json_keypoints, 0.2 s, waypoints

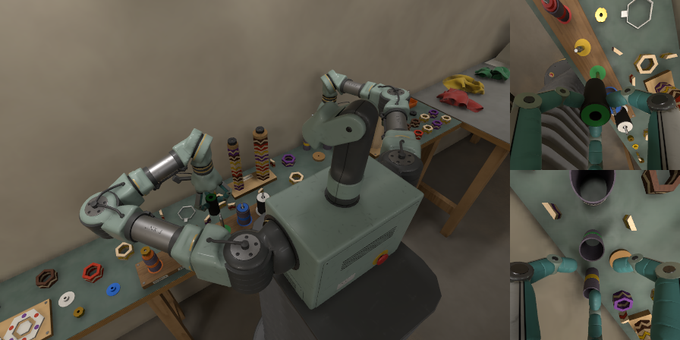R 562 -477 111, 0 1 -100, -50 87 1, 53, tips 0 -35 136, 30 17 135, -30 17 135. L 392 163 200, 0 0 -100, 100 0 0, 32, tips 0 25 132, 21 -12 132, -21 -11 131. Base. Camera -229 316 924, 64 -33 -69, -52 -85 -7
{"right": {"points": [561.8, -478.2, 230.8, 579.8, -509.1, 110.6, 543.3, -445.9, 111.0], "thumb": [0.0, -34.6, 135.5], "index": [29.9, 17.2, 135.3], "middle": [-29.9, 17.2, 135.3]}, "left": {"points": [392.3, 162.6, 320.5, 418.4, 163.0, 200.5, 366.0, 163.2, 200.5], "thumb": [0.0, 24.7, 132.2], "index": [21.0, -11.8, 131.6], "middle": [-21.0, -11.1, 131.4]}, "base": [0.0, 0.0, 0.000]}

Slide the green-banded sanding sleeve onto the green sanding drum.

{"right": {"points": [561.7, -476.2, 232.2, 579.9, -507.5, 112.0, 543.1, -443.9, 112.4], "thumb": [0.0, -34.5, 135.5], "index": [29.9, 17.3, 135.2], "middle": [-29.9, 17.6, 135.1]}, "left": {"points": [392.2, 165.4, 320.4, 410.8, 165.3, 200.4, 373.4, 165.4, 200.4], "thumb": [0.0, 19.2, 129.5], "index": [13.1, -6.5, 126.9], "middle": [-13.7, -6.8, 127.4]}, "base": [0.2, -14.9, -0.001]}
